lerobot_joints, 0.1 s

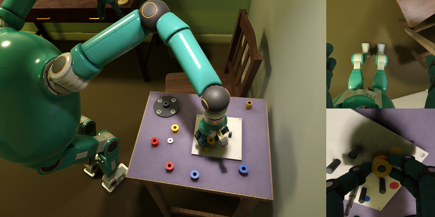R joints 141 62 112 93 65 68 -83, 230 -680 42, 1 2 -100, -83 55 0, 20, tips 0 -19 145, 12 18 147, -12 18 147. L joints 143 33 -75 87 -66 96 -3, 432 -77 208, 0 0 -100, 0 -100 0, 126, tips 0 75 145, 12 -74 147, -12 -74 147. Torso joints 337. Base. Camera -117 -849 768, 41 43 -80, 59 -79 -13
{"right_j1.pos": 141.1, "right_j2.pos": 62.3, "right_j3.pos": 111.5, "right_j4.pos": 92.8, "right_j5.pos": 65.0, "right_j6.pos": 67.5, "right_j7.pos": -83.0, "right_grip.pos": 16, "right_thumb_x.pos": 0.0, "right_thumb_y.pos": -19.4, "right_thumb_z.pos": 145.5, "right_index_x.pos": 11.5, "right_index_y.pos": 17.6, "right_index_z.pos": 146.6, "right_middle_x.pos": -11.5, "right_middle_y.pos": 18.1, "right_middle_z.pos": 146.8, "left_j1.pos": 142.9, "left_j2.pos": 33.5, "left_j3.pos": -75.4, "left_j4.pos": 87.1, "left_j5.pos": -66.0, "left_j6.pos": 96.1, "left_j7.pos": -3.1, "left_grip.pos": 100, "left_thumb_x.pos": 0.0, "left_thumb_y.pos": 75.1, "left_thumb_z.pos": 145.4, "left_index_x.pos": 11.5, "left_index_y.pos": -74.1, "left_index_z.pos": 146.5, "left_middle_x.pos": -11.5, "left_middle_y.pos": -74.1, "left_middle_z.pos": 146.5, "t1.pos": 337.1, "forward.pos": 0.0, "left.pos": 0.0, "turn_left.pos": 0.0}

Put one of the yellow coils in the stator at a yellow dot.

{"right_j1.pos": 141.0, "right_j2.pos": 62.4, "right_j3.pos": 111.6, "right_j4.pos": 92.8, "right_j5.pos": 65.1, "right_j6.pos": 67.5, "right_j7.pos": -83.0, "right_grip.pos": 20, "right_thumb_x.pos": 0.0, "right_thumb_y.pos": -22.9, "right_thumb_z.pos": 145.4, "right_index_x.pos": 11.5, "right_index_y.pos": 21.2, "right_index_z.pos": 146.6, "right_middle_x.pos": -11.5, "right_middle_y.pos": 21.6, "right_middle_z.pos": 146.8, "left_j1.pos": 142.9, "left_j2.pos": 33.5, "left_j3.pos": -75.4, "left_j4.pos": 87.1, "left_j5.pos": -66.0, "left_j6.pos": 96.1, "left_j7.pos": -3.1, "left_grip.pos": 100, "left_thumb_x.pos": 0.0, "left_thumb_y.pos": 75.1, "left_thumb_z.pos": 145.4, "left_index_x.pos": 11.5, "left_index_y.pos": -74.1, "left_index_z.pos": 146.5, "left_middle_x.pos": -11.5, "left_middle_y.pos": -74.1, "left_middle_z.pos": 146.5, "t1.pos": 337.1, "forward.pos": 0.1, "left.pos": 0.0, "turn_left.pos": 0.0}
